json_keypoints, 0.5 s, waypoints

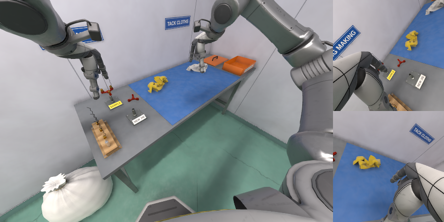R 624 -256 334, 0 0 -100, 100 0 0, 73, tips 9 -10 133, 16 112 134, 7 47 81, -10 43 71. L 499 130 351, 0 0 -100, -100 0 0, 73, tips 9 10 133, 17 -111 135, 6 -47 81, -11 -43 72. Base. Camera 135 -17 553, 69 -14 -71, -20 -98 0
{"right": {"points": [623.7, -256.1, 454.1, 576.9, -256.0, 334.2, 670.2, -255.9, 334.1], "thumb": [8.7, -10.1, 133.0], "index": [16.1, 112.1, 134.0], "middle": [6.5, 46.6, 80.7], "ring": [-10.5, 43.3, 71.4]}, "left": {"points": [499.5, 129.7, 470.7, 453.1, 129.7, 350.7, 545.7, 129.8, 350.7], "thumb": [8.7, 10.1, 133.0], "index": [17.0, -110.6, 134.9], "middle": [6.4, -46.8, 80.7], "ring": [-10.8, -43.4, 71.7]}, "base": [0.0, 0.0, 0.000]}

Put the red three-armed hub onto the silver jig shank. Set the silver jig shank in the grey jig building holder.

{"right": {"points": [608.6, -233.3, 423.9, 570.7, -215.3, 305.8, 643.4, -214.6, 304.9], "thumb": [11.3, 4.7, 133.9], "index": [16.1, 95.2, 135.6], "middle": [6.5, 46.6, 80.6], "ring": [-10.3, 43.1, 71.0]}, "left": {"points": [530.0, 130.5, 442.8, 494.2, 121.8, 322.1, 571.7, 130.2, 323.7], "thumb": [10.2, 0.5, 133.9], "index": [16.3, -103.0, 135.5], "middle": [6.4, -46.7, 80.5], "ring": [-10.5, -43.3, 71.3]}, "base": [-0.2, -0.1, 0.000]}
